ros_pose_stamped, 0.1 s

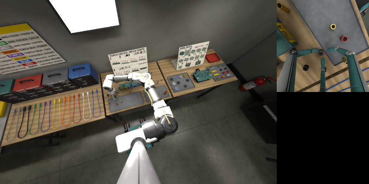R 511 131 39, 0 0 -100, -44 90 0, 40, tips 0 -27 199, 23 13 200, -23 13 200. Base. Camera 47 -21 1083, 38 -12 -92, -30 -95 0
pose: {position: {x: 0.5111, y: 0.1309, z: 0.0387}, orientation: {x: -0.224, y: 0.974, z: 0.000, w: 0.002}}
gripper: {position: 0.0402}
thumb: {thumb_x: 0.0000, thumb_y: -0.0266, thumb_z: 0.1993}
index: {index_x: 0.0230, index_y: 0.0131, index_z: 0.1998}
middle: {middle_x: -0.0230, middle_y: 0.0131, middle_z: 0.1998}
base: {forward: 0.0000, left: 0.0000, turn_left: 0.000}

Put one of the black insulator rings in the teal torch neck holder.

pose: {position: {x: 0.5137, y: 0.1316, z: 0.0350}, orientation: {x: -0.224, y: 0.975, z: 0.000, w: 0.002}}
gripper: {position: 0.0401}
thumb: {thumb_x: 0.0000, thumb_y: -0.0272, thumb_z: 0.1996}
index: {index_x: 0.0229, index_y: 0.0130, index_z: 0.1998}
middle: {middle_x: -0.0229, middle_y: 0.0130, middle_z: 0.1998}
base: {forward: 0.0000, left: 0.0001, turn_left: 0.000}
